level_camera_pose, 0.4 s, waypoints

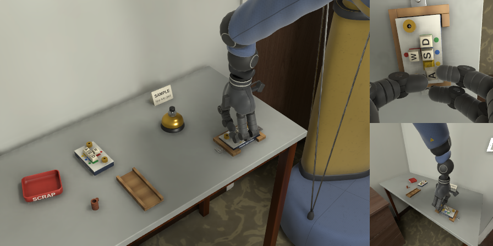R 144 872 999, -1 100 0, 49 1 -87, 5, tips 0 -16 159, 15 15 161, -15 7 159. Camera 919, 0 64 77, 100 0 0
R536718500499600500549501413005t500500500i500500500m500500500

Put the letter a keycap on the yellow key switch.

R537718501499600500549501413000t500504498i500493497
